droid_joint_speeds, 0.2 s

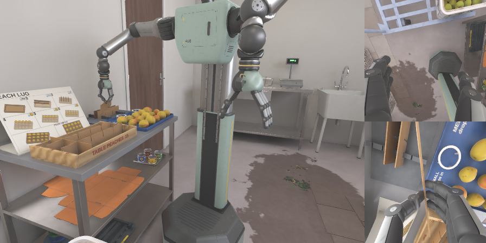R joints 66 107 -102 96 -56 2 -49, 211 -673 157, -2 -3 -100, -61 79 -1, 0, tips 0 -8 144, 23 6 146, 0 7 146, -23 7 146. L joints -44 131 17 120 -47 9 -125, 432 364 256, 0 0 -100, 0 -100 0, 126, tips 0 76 145, 23 -74 147, 0 -74 147, -23 -74 147. Torso joints 888. Base. Camera 1071 576 421, -79 -56 -27, -58 81 2

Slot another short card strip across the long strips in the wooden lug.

[-0.05, -0.39, 0.31, 0.23, -0.32, -0.25, -0.05, 1.00, 0.000, 0.000, 0.000, 0.000, 0.000, 0.000, 0.000, 0.000, 0.000, 0.000, 0.000, 0.000, 0.00, 0.00, 0.00, 0.00, 0.00, 0.00, 0.00, 0.00, 0.000, 0.000, 0.000, 0.000, 0.000, 0.000, 0.000, 0.000, 0.000, 0.000, 0.000, 0.000, 0.000, 0.000, 0.000, 0.00]
